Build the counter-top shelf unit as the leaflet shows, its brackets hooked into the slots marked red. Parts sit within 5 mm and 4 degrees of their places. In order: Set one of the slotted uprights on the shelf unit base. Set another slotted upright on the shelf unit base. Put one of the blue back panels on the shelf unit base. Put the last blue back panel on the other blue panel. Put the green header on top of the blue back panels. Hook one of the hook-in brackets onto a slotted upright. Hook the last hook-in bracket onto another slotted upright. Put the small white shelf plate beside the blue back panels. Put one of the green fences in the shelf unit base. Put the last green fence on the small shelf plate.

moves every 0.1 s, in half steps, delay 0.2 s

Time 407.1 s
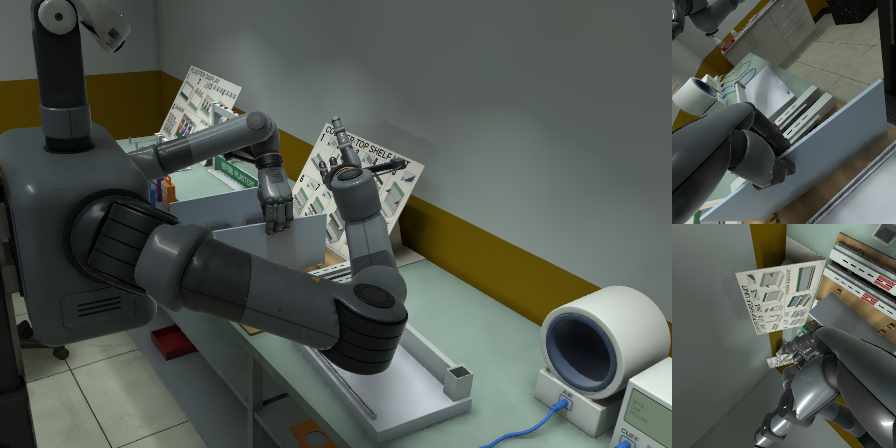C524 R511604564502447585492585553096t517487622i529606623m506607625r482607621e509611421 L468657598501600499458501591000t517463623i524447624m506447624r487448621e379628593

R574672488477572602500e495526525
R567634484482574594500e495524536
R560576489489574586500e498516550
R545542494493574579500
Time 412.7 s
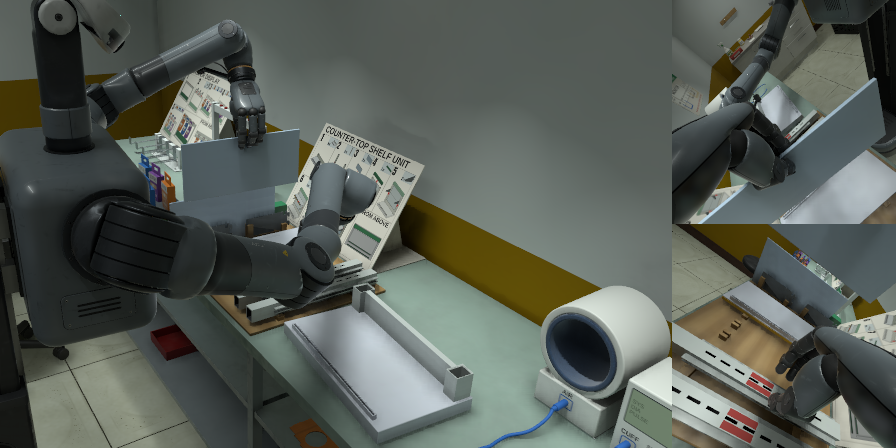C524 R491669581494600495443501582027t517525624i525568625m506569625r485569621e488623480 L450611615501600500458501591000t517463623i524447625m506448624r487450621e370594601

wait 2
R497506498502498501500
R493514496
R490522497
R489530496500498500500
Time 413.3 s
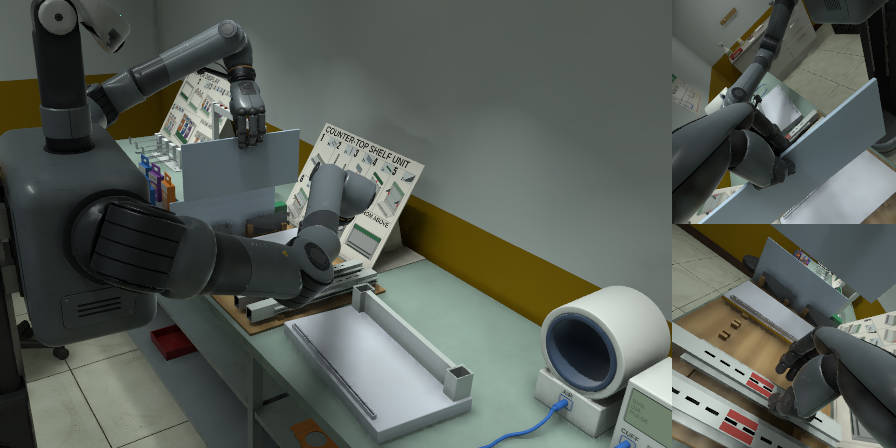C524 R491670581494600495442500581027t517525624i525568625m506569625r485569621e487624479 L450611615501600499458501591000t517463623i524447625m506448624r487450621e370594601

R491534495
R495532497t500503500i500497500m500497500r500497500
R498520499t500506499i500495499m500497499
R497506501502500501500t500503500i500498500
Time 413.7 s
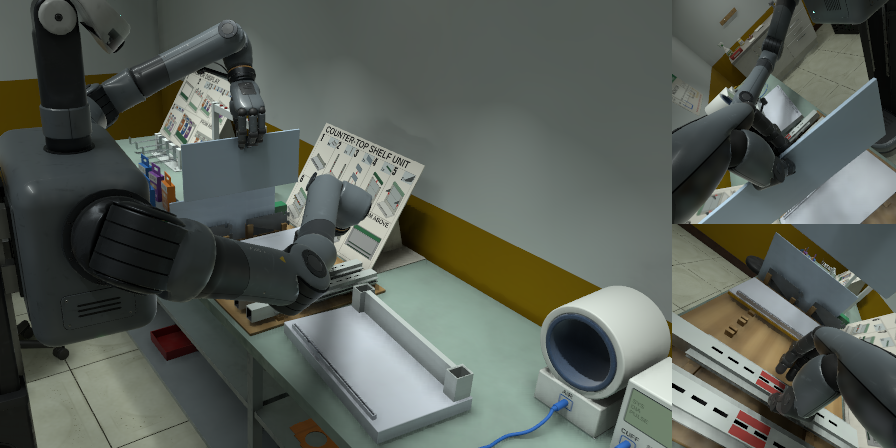C524 R489676581494600495441500581027t517525624i525568625m506569625r485569621e485626479 L450611615501600500458501591000t517463623i524447625m506448624r487450621e370594601

R495502504
R492500509m500499500
R492500509
R496500507
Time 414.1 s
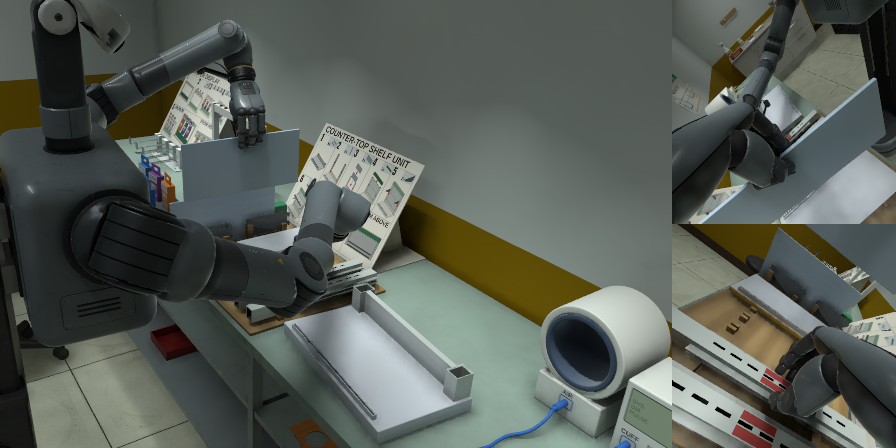C524 R488678582493600496441499581023t517526624i525566625m506566624r486566621e485626480 L450611615501600500458501591000t517463623i524447625m506448624r487450621e370594601

R498500503t500503500
Li498522489m500505498
Rt500504500
Rt500504499m500501501
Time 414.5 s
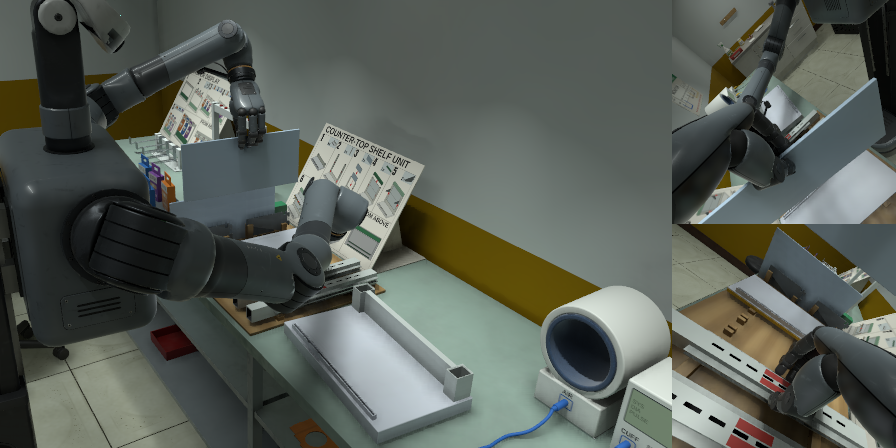C524 R487678583494600496441499581023t517526624i525566625m506565624r486566621e484626481 L450611615501600500458501591000t517463623i524447625m506448624r487450621e370594601

Rt500502499i500502500m500503501r500502500
Rt500495499i501507500m500509501r499508500
R500500500t500489499i501511500m500514500r499511500
Rt500487499m500515500r499509500
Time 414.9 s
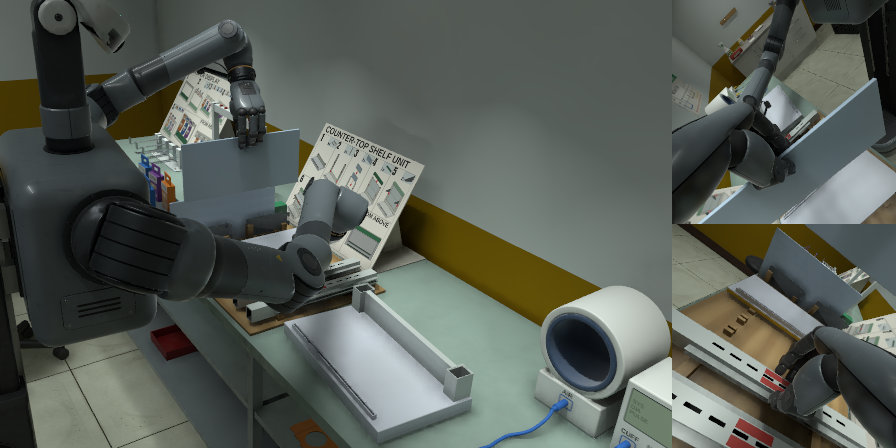C524 R487678583494600496441499581023t517527624i525567625m506566625r486567621e484626481 L450611615501600500458501591000t517463623i524447625m506448624r487450621e370594601

R501500498498500499500t500492500m500506500
Rt500498501m500500499r500502500
R499498497m500497500
R500498496t500501500
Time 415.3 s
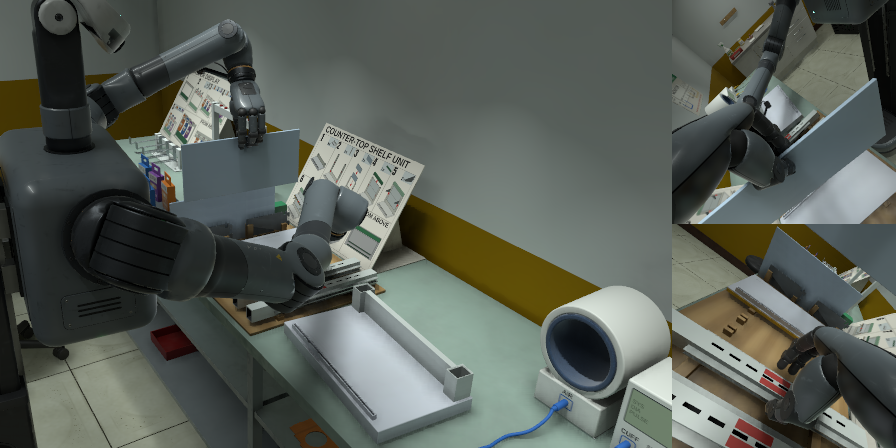C524 R487678583494600495441500581047t517515623i526577625m506580625r485577621e484625481 L450611615501600499458501591000t517463623i524447625m506448624r487450621e370594601

R502500497498500499500
hold
R499500497
R499502497
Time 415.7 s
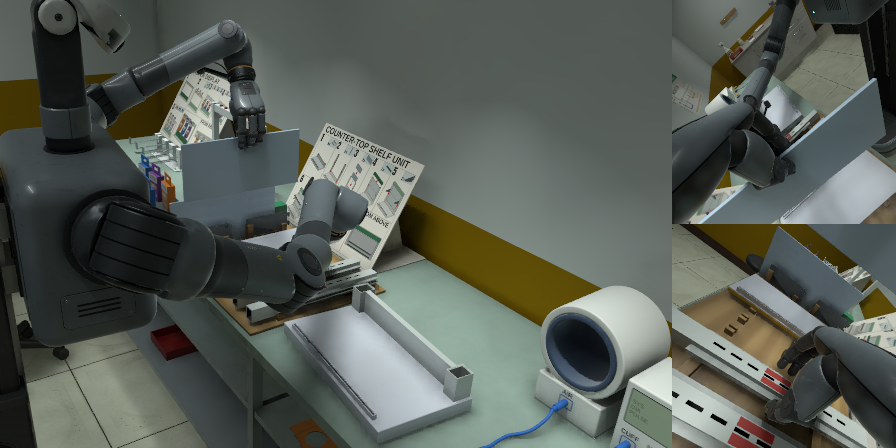C524 R487678582494600495441501581045t517516624i526577625m506578625r485578621e484625481 L450611615501600500458501591000t517463623i524447625m506448624r487450621e370594601

R499504497
R498512499
R498520499
R498514499
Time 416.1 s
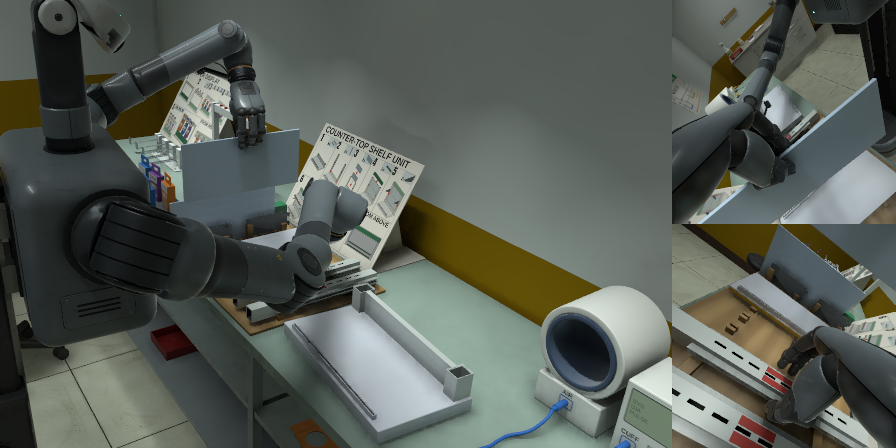C524 R487679582494600495441501581045t517516623i526577625m506578625r485578621e484626481 L450611615501600500458501591000t517463623i524447625m506448624r487450621e370594601

hold
hold
Rt500505500i499493500m500494500r501494500
R501502498t500511500i499488500m500488500r501489500
Rt500512500i499491500m500488500r501488500
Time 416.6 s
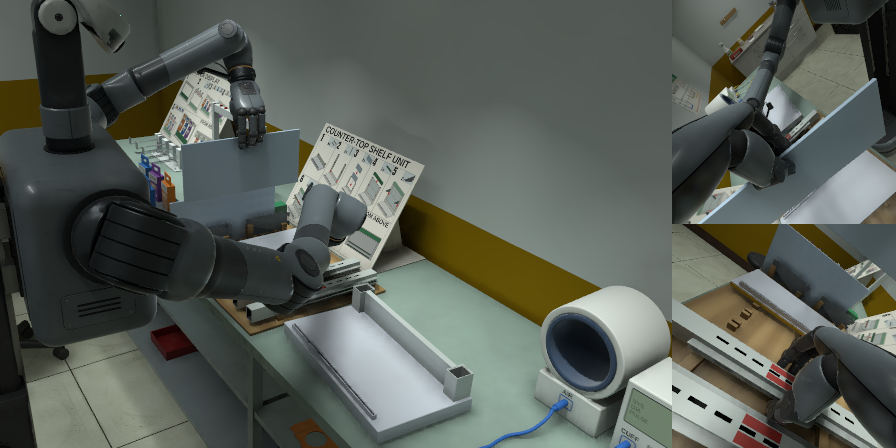C524 R487681582494600495441501581043t517516623i526576625m506576625r485576621e483626481 L450611615501600500458501591000t517463623i524447625m506448624r487450621e370594601

Rt500504499i500495498m500499499r500499500
R501500498t502520495i499490497m500498498r500497499
Rt503533489i499484494m500494496r500495498
Rt504536488i498481494m500491497
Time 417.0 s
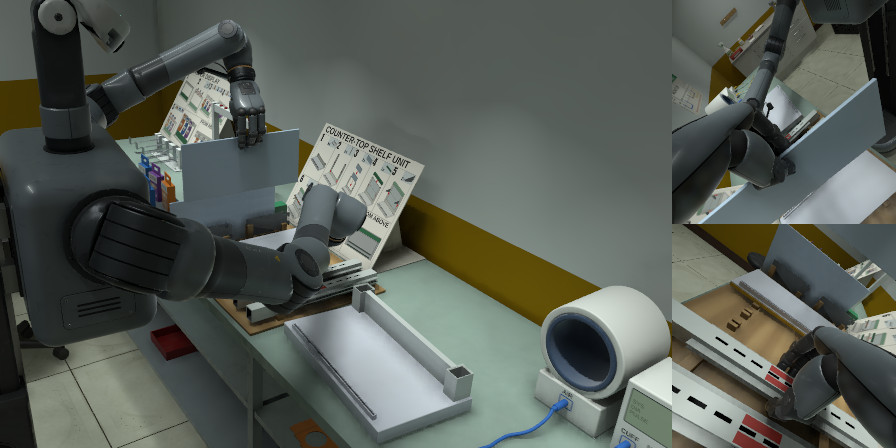C524 R487682582494600495441501581036t517519624i526570625m506571625r485570622e483626481 L450611615501600499458501591000t517463623i524447625m506448624r487450621e370594601

Rt504536487i498478493m500489497
hold
Rm500490497
hold
hold
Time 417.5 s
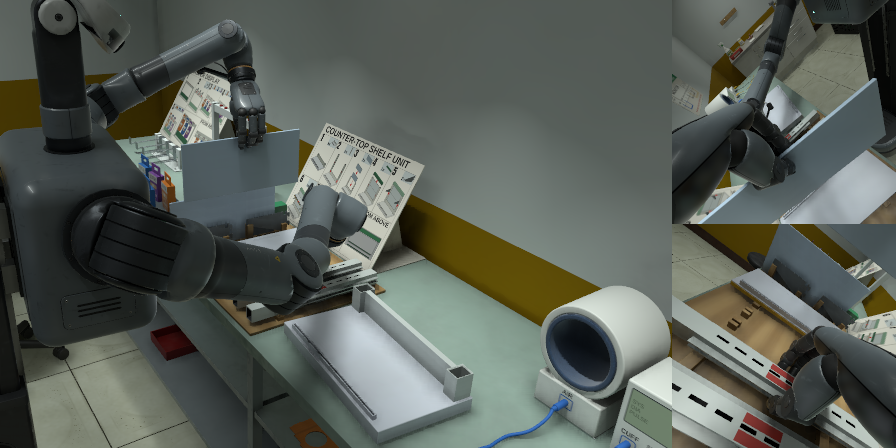C524 R487682582494600495441501581033t517522623i526570625m506571624r485570621e483626481 L450611615501600499458501591000t517463623i524447625m506448624r487450621e370594601

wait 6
R498496499
hold
hold
R501488498
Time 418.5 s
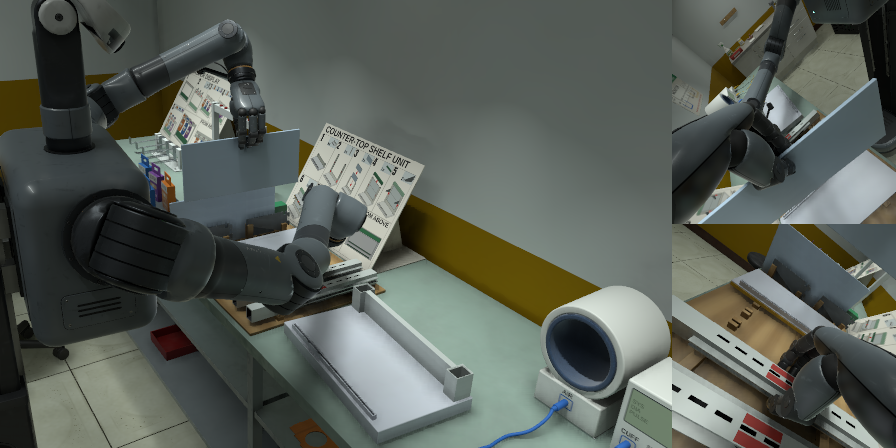C524 R487682582494600495441501581033t517522623i526571625m506571624r485570621e483627481 L450612615501600499458501591000t517463623i524447625m506448624r487450621e370594601

R499476497
R499458497501500498500
R503442490502500497500
R515420467504500493500
R527406442509500489500e561498429
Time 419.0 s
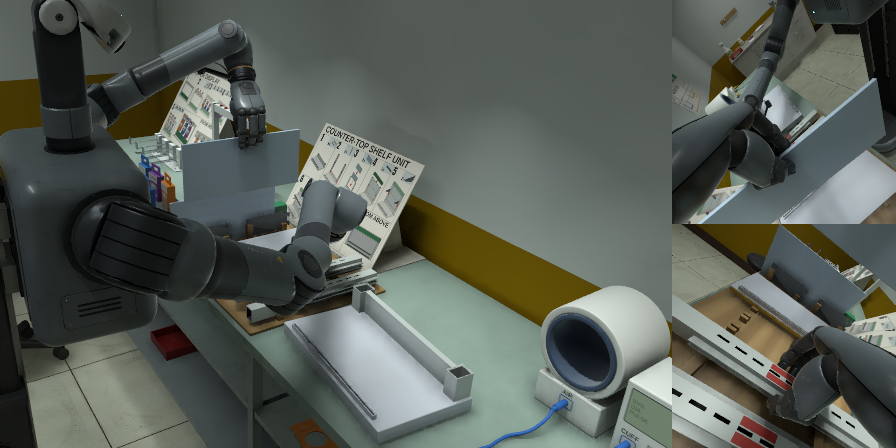C524 R487676581495600495441501581033t517522623i526571625m506571624r485570621e486626479 L450612615501600499458501591000t517463623i524447625m506448624r487450621e370594601

R538404427512500484500e564492415
R544408422514500480500
R550412420516500477500
R556418421517500475500
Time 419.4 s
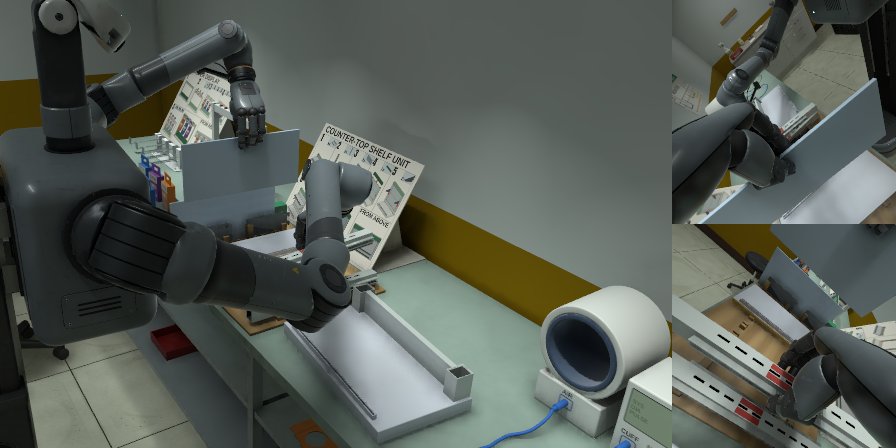C524 R496654567508600504442501581033t517522623i526571625m506571624r485570621e498626461 L450611615501600499458501591000t517463623i524447625m506448624r487450621e370593601

R561424420518502473500
R566430416520502470500
R570436413521502468500
R571442414522502467500
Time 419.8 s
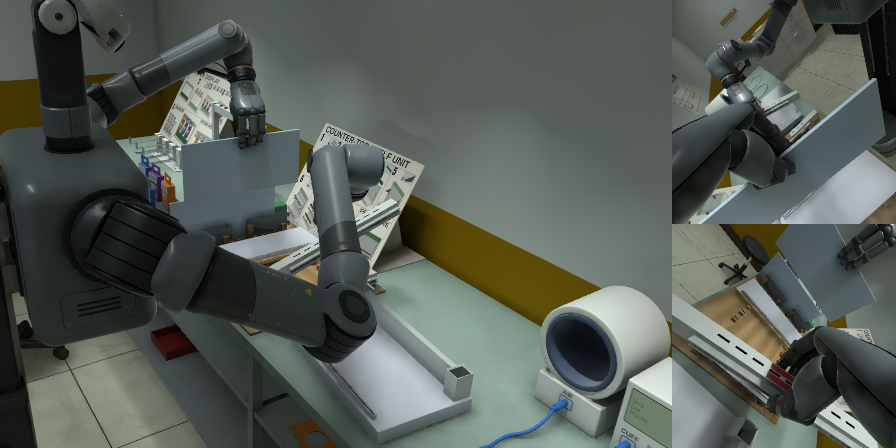C524 R508639553525595517443501582033t517522623i526571625m506571624r485570621e504625441 L450612615501600499458501591000t517463623i524447625m506448624r487450621e370593601

R572448413521502464500
R575454412522502462500
R575460409525502461500
R574468407526502460500
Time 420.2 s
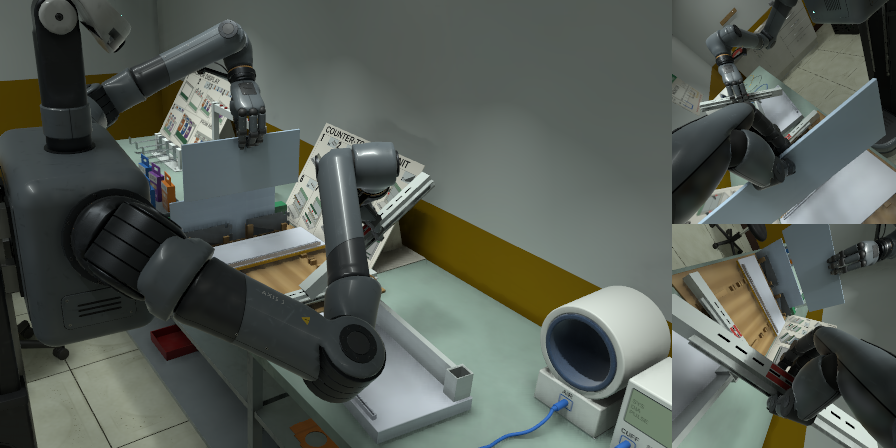C524 R527625532552579533444502583033t518522623i526571625m506571624r485570621e503626419 L450611615501600499458501591000t517463623i524447625m506448624r487450621e370593601

R571476403525502457500
R568484401526502455500e429522400
R564494399526502455500t502535488i498478494m500491498r500494498
R559502396526504455500
